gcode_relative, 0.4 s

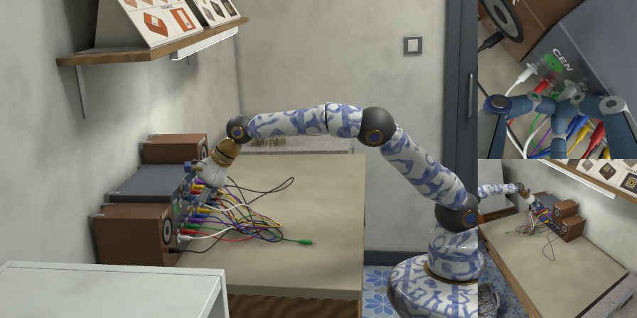R 724 183 136, 60 10 -80, 42 -88 21, 0, tips 0 -9 133, 4 3 129, -8 6 134. Base. Camera 85 1413 687, 35 -89 -30, -94 -34 -8

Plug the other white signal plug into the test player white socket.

G91 G1 X-7.3 Y-0.2 Z2.5 A0.0 B0.0 C0.0 S25.3
M100 (base) 0.3 0.1 0.0
